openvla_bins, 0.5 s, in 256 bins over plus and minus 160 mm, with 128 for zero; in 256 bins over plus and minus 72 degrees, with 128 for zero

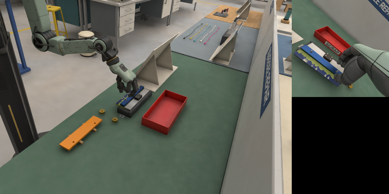R -103 -29 1083, -11 81 57, 91 31 -27, 36, tips 20 29 148, 31 84 149, 8 83 150, -13 48 80. Base. Camera 712, 10 -81 -57

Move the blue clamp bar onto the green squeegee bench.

135 151 152 128 133 132 79 128 128 128 128 128 128 128 128 128 128 128 128 128 128 128
